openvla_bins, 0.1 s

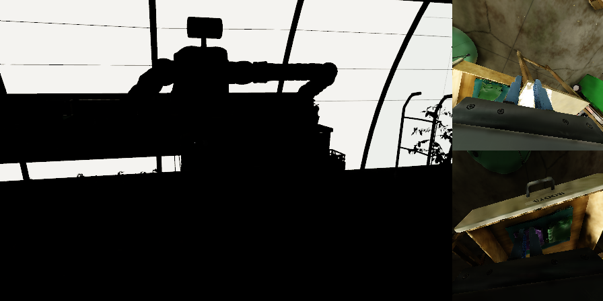R -97 51 1755, 19 98 5, 96 -20 18, 8. L 417 -86 1619, 3 100 1, 46 -1 -89, 26. Base. Camera 1282, 1 -97 -23

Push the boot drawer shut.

134 128 139 126 127 132 21 128 128 128 128 128 128 60 128 128 128
